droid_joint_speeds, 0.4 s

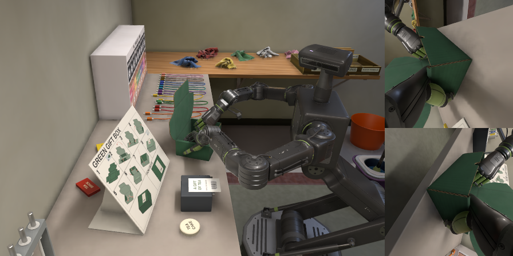R joints 68 45 -68 114 53 -60 -32, 531 -110 21, 67 -19 -72, 12 98 -15, 5, tips 13 38 123, 21 58 123, 4 58 123, -12 57 120, -27 63 109. L joints 89 48 -93 106 75 -38 -49, 552 112 26, 72 3 -70, 9 99 14, 8, tips 14 -36 124, 20 -60 123, 4 -58 123, -13 -63 122, -28 -65 109. Torso joints 234. Base. Camera 295 1264 804, 17 -86 -49, -98 -21 2

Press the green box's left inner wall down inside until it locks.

[0.01, 0.00, 0.01, 0.00, 0.02, -0.01, 0.00, 1.00, 0.000, 0.000, 0.000, 0.000, 0.000, 0.000, 0.000, 0.000, 0.000, 0.000, 0.000, 0.000, 0.000, 0.000, 0.000, 0.08, -0.05, -0.06, 0.00, -0.03, -0.09, 0.05, 1.00, 0.000, 0.000, 0.000, 0.000, 0.000, 0.000, 0.000, 0.000, 0.000, 0.000, 0.000, 0.000, 0.000, 0.000, 0.000, -0.007, 0.000, 0.000, 0.000]
